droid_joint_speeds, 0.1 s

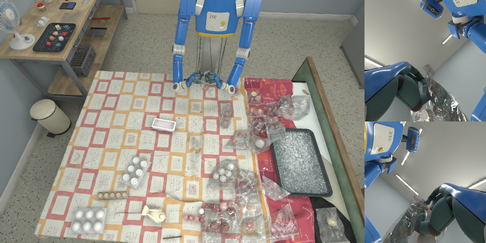R joints 16 12 -7 61 142 -95 -105, 478 -65 982, -1 100 1, 0 -1 100, 16, tips 17 25 106, 17 69 107, 6 43 74. L joints 19 4 -20 60 142 -82 -115, 480 -72 985, 2 -100 0, 0 0 -100, 0, tips 17 -43 104, 20 -55 106, 6 -45 63. Torso joints 700. Base. Camera 1497 -142 2072, -51 -4 -86, -7 100 -1

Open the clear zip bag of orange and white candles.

[0.03, -0.08, 0.00, -0.12, 0.02, -0.06, -0.07, 0.83, 0.000, 0.000, 0.000, 0.000, 0.000, 0.000, 0.000, 0.000, 0.000, 0.00, 0.00, 0.00, 0.01, 0.00, 0.01, 0.00, 1.00, 0.000, 0.000, 0.000, 0.000, 0.000, 0.000, 0.000, 0.000, 0.000, 0.000, 0.000, 0.000, 0.00]
